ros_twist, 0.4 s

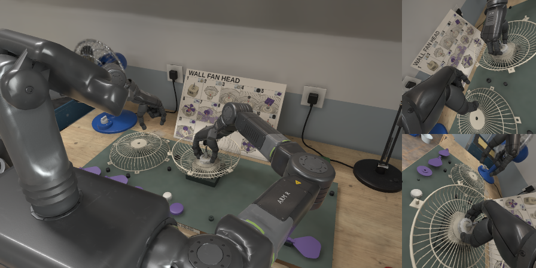R 542 2 97, 0 -1 -100, 23 97 -1, 35, tips 16 20 124, 24 71 125, 6 71 125, -10 40 62, -21 39 55. L 551 211 173, 0 0 -100, -76 64 0, 32, tips 15 -14 124, 15 -79 125, 6 -43 74, -10 -40 66, -21 -39 59. Base. Camera -187 -304 714, 76 34 -55, 40 -92 -1

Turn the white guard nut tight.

right_twist: {linear: {x: 0.001, y: 0.001, z: 0.002}, angular: {x: -0.01, y: -0.01, z: -1.50}}
right_gripper: {position: 0.020}
right_thumb: {thumb_x: -0.002, thumb_y: 0.000, thumb_z: 0.002}
right_index: {index_x: 0.000, index_y: 0.000, index_z: 0.000}
right_middle: {middle_x: 0.000, middle_y: 0.000, middle_z: 0.000}
right_ring: {ring_x: 0.001, ring_y: 0.002, ring_z: -0.010}
right_little: {little_x: -0.003, little_y: 0.003, little_z: -0.006}
left_twist: {linear: {x: 0.000, y: 0.001, z: 0.000}, angular: {x: 0.00, y: 0.00, z: 0.00}}
left_gripper: {position: 0.032}
left_thumb: {thumb_x: 0.000, thumb_y: 0.000, thumb_z: 0.000}
left_index: {index_x: 0.000, index_y: 0.000, index_z: 0.000}
left_middle: {middle_x: 0.000, middle_y: 0.000, middle_z: 0.000}
left_ring: {ring_x: 0.000, ring_y: 0.000, ring_z: 0.000}
left_little: {little_x: 0.000, little_y: 0.000, little_z: 0.000}
cmd_vel: {linear: {x: 0.000, y: 0.000}, angular: {z: 0.000}}
